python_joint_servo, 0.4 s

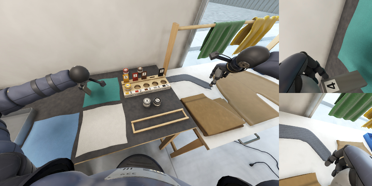R joints 122 67 -122 108 -113 66 -113, 560 -370 1033, 0 1 -100, 94 -35 0, 38, tips 15 10 124, 15 83 126, 6 44 74, -10 40 66, -22 39 60. L joints 67 66 -71 120 29 -98 45, 512 400 981, -5 58 -81, -99 -15 -5, 25, tips 15 -15 125, 15 -66 126, 7 -44 67, -10 -42 60, -22 -40 55. Torso joints 685. Base. Head 5 50. Camera 127 7 1393, 64 6 -77, 9 -100 0
right.servo_j([2.127, 1.166, -2.122, 1.889, -1.965, 1.158, -1.978])
right.gripper.move(0.038)
right.move_thumb(0.015, 0.010, 0.124)
right.move_index(0.015, 0.083, 0.126)
right.move_middle(0.006, 0.044, 0.074)
right.move_ring(-0.010, 0.040, 0.066)
right.move_little(-0.022, 0.039, 0.060)
left.servo_j([1.172, 1.148, -1.246, 2.101, 0.505, -1.705, 0.784])
left.gripper.move(0.025)
left.move_thumb(0.015, -0.015, 0.125)
left.move_index(0.015, -0.066, 0.126)
left.move_middle(0.007, -0.044, 0.067)
left.move_ring(-0.010, -0.042, 0.060)
left.move_little(-0.022, -0.040, 0.055)
torso.move(0.685)
base.move(0.000, 0.000, 0.000)
head.move(0.086, 0.871)

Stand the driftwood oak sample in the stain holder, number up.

right.servo_j([2.129, 1.166, -2.121, 1.888, -1.963, 1.160, -1.980])
left.servo_j([1.212, 1.156, -1.322, 2.165, 0.451, -1.643, 0.674])
left.gripper.move(0.010)
left.move_thumb(0.015, -0.021, 0.123)
left.move_index(0.016, -0.059, 0.124)
left.move_ring(-0.010, -0.041, 0.060)
left.move_little(-0.021, -0.040, 0.054)
torso.move(0.684)
head.move(0.088, 0.872)
